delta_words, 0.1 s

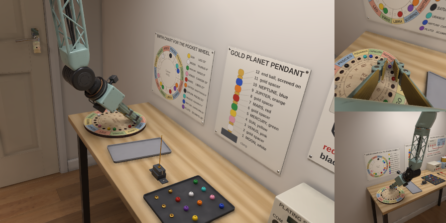R -102 524 1084, 52 68 52, 71 0 -71, 24. Base. Camera 564, 3 41 91, 100 -8 0

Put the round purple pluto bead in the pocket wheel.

R down 1 tipaway 0 B500500500
